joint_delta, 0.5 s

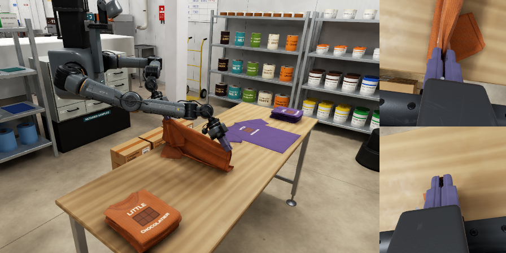R joints 68 7 -25 23 5 -57 40, 838 -349 142, 55 -37 -75, -56 -83 0, 4. L joints 87 16 -89 105 -66 -32 137, 509 -75 181, 50 -34 -80, -57 -82 0, 7. Torso joints 411. Base. Camera 691 -1452 730, -4 92 -40, 100 5 2

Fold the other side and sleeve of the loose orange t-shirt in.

R531482489456503514507497 L512528514513498513492501 T497 B500500500
